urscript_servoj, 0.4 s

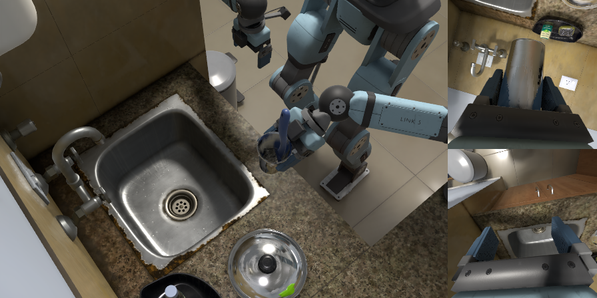R joints 41 17 -63 113 48 -112 76, 432 -28 1093, 0 0 -100, 0 100 0, 94. L joints 50 59 -62 116 25 -51 64, 637 299 1195, 82 -18 -54, 13 98 -12, 64. Torso joints 512. Camera 1014 677 2151, -27 -42 -87, -79 61 -5
servoj([0.7243, 0.2927, -1.1032, 1.9680, 0.8376, -1.9548, 1.3275]) # right
rq_move(0) # right
servoj([0.8685, 1.0224, -1.0837, 2.0263, 0.4375, -0.8914, 1.1151]) # left
rq_move(81) # left
set_torso([0.512])

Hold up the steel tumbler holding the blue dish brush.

servoj([0.7231, 0.2933, -1.1042, 1.9672, 0.8362, -1.9528, 1.3268]) # right
servoj([1.0449, 1.0349, -1.1710, 1.9384, 0.8587, -0.6552, 0.7191]) # left
rq_move(108) # left
set_torso([0.513])
